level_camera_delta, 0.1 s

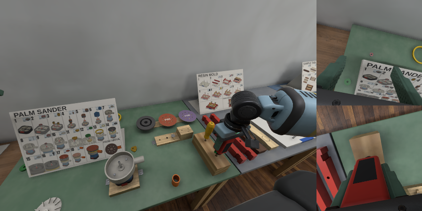R 267 411 276, 1 100 0, -96 1 -28, 42. L -603 195 330, -16 83 54, 96 0 28, 78. Base. Head -16 36. Camera 564, 0 59 80, 100 0 0

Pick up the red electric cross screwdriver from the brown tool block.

R499487500500500501486 L500500500 B500500500
